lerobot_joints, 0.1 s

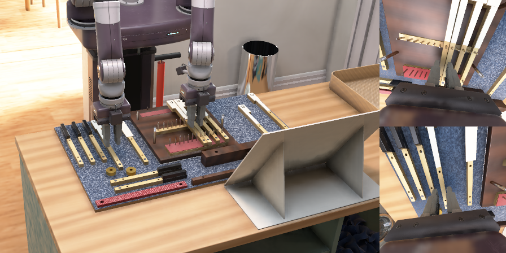R joints 8 39 28 89 1 24 -9, 460 -245 922, 0 1 -100, 0 100 1, 21. L joints -23 43 23 82 1 31 22, 466 14 936, 0 -1 -100, 0 100 -1, 18. Torso joints 803. Base. Camera 1899 -732 1919, -76 39 -53, 42 91 6
{"right_j1.pos": 8.1, "right_j2.pos": 39.3, "right_j3.pos": 27.5, "right_j4.pos": 89.0, "right_j5.pos": 0.7, "right_j6.pos": 24.3, "right_j7.pos": -8.6, "right_grip.pos": 22, "left_j1.pos": -23.1, "left_j2.pos": 43.0, "left_j3.pos": 23.4, "left_j4.pos": 82.2, "left_j5.pos": 0.8, "left_j6.pos": 31.0, "left_j7.pos": 22.2, "left_grip.pos": 19, "t1.pos": 802.8, "forward.pos": 0.0, "left.pos": 0.0, "turn_left.pos": 0.0}

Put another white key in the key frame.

{"right_j1.pos": 8.0, "right_j2.pos": 39.3, "right_j3.pos": 27.5, "right_j4.pos": 89.0, "right_j5.pos": 0.6, "right_j6.pos": 24.3, "right_j7.pos": -8.5, "right_grip.pos": 22, "left_j1.pos": -20.0, "left_j2.pos": 38.1, "left_j3.pos": 23.4, "left_j4.pos": 85.7, "left_j5.pos": 0.8, "left_j6.pos": 32.6, "left_j7.pos": 19.1, "left_grip.pos": 19, "t1.pos": 802.8, "forward.pos": -0.1, "left.pos": -0.1, "turn_left.pos": 0.0}
